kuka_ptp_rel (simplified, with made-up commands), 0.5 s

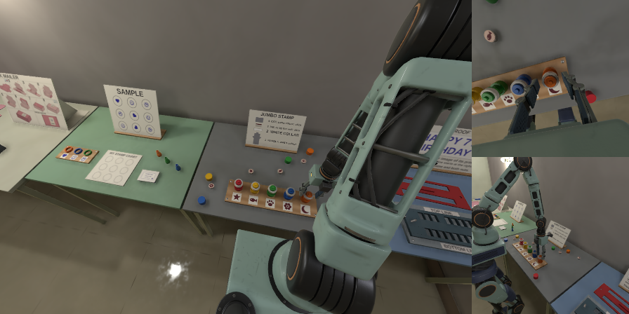R joints 11 36 -10 133 26 13 -44, 349 -114 80, 0 0 -100, 0 -100 0, 57. Torso joints 407. Base. Camera -9 149 773, 57 11 -81, 19 -98 0

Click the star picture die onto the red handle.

PTP_REL {A1 -10.35, A2 -6.22, A3 -6.18, A4 0.54, A5 -2.52, A6 6.51, A7 7.48}
GRIP(44.4)
